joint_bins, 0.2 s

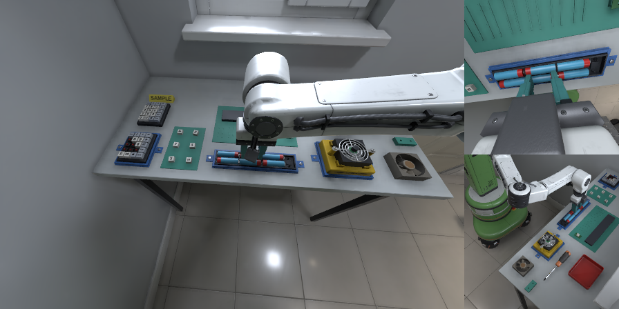R joints 26 92 -101 121 86 -80 86, 755 203 43, 0 0 -100, 16 -99 0, 38. Torso joints 304. Base. Camera 509 209 427, 51 11 -85, 21 -98 0

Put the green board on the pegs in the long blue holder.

133 132 128 122 132 130 76 66 126 128 128 128
